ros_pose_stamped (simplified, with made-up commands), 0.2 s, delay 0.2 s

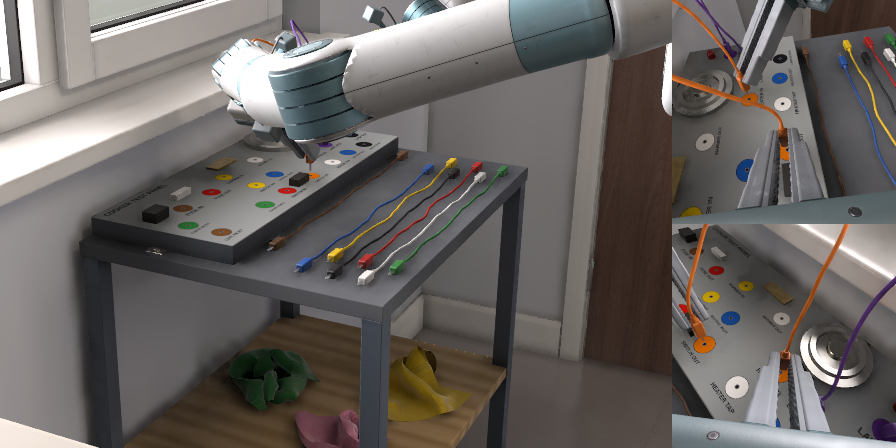R 721 -137 856, 57 50 -66, 66 -75 0, 11. L 678 -14 857, 0 -76 -66, -100 1 -1, 11. Base. Camera -82 1503 1394, 39 -84 -36, -90 -43 1
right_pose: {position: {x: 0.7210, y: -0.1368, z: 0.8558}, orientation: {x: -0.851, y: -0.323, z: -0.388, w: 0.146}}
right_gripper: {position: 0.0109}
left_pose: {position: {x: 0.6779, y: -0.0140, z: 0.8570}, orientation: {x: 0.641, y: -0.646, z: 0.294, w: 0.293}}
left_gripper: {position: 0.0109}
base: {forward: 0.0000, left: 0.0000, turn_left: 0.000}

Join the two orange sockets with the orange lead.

right_pose: {position: {x: 0.7222, y: -0.1348, z: 0.8421}, orientation: {x: -0.851, y: -0.323, z: -0.388, w: 0.146}}
right_gripper: {position: 0.0000}
left_pose: {position: {x: 0.6778, y: -0.0146, z: 0.8432}, orientation: {x: 0.641, y: -0.646, z: 0.294, w: 0.293}}
left_gripper: {position: 0.0000}
base: {forward: -0.0001, left: 0.0002, turn_left: 0.000}
